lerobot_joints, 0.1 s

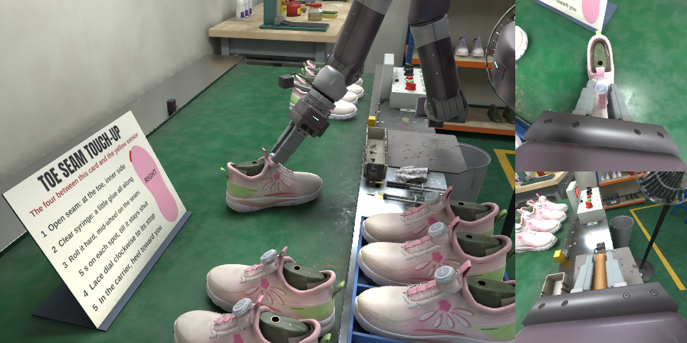R joints -23 49 73 79 93 -63 -157, 251 -325 112, 15 -90 -41, -99 -17 2, 22. L joints -32 55 42 60 -75 37 -51, 521 56 101, 45 40 -79, 52 -84 -13, 27. Torso joints 855. Base. Camera 197 871 512, 37 -81 -46, -91 -42 0
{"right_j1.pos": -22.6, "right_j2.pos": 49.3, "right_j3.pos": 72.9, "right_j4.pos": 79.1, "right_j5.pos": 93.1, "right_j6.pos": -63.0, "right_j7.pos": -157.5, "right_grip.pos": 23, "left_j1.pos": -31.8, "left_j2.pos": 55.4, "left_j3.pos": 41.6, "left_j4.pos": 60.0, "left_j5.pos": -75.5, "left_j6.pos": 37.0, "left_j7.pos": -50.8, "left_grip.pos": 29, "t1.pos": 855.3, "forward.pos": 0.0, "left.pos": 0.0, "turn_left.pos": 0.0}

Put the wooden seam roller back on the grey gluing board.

{"right_j1.pos": -22.6, "right_j2.pos": 49.4, "right_j3.pos": 72.9, "right_j4.pos": 79.0, "right_j5.pos": 93.2, "right_j6.pos": -63.1, "right_j7.pos": -157.5, "right_grip.pos": 13, "left_j1.pos": -31.9, "left_j2.pos": 57.9, "left_j3.pos": 35.7, "left_j4.pos": 64.8, "left_j5.pos": -77.7, "left_j6.pos": 36.7, "left_j7.pos": -75.8, "left_grip.pos": 22, "t1.pos": 855.4, "forward.pos": 0.0, "left.pos": 0.0, "turn_left.pos": 0.0}
